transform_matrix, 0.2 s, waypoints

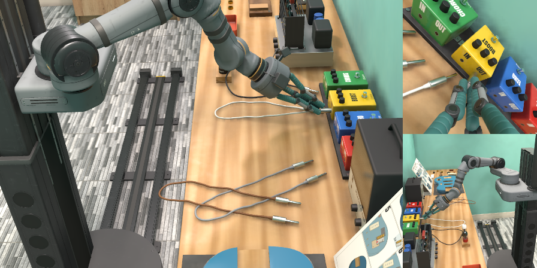R 716 80 45, 79 1 -61, 61 0 79, 8. Base. Camera 497 -1173 884, -7 80 -59, 100 4 -6
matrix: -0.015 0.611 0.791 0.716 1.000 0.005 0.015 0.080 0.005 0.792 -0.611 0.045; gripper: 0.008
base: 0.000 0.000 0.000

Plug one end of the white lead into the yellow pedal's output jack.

matrix: -0.003 0.611 0.792 0.714 1.000 0.001 0.003 0.079 0.001 0.792 -0.611 0.053; gripper: 0.024
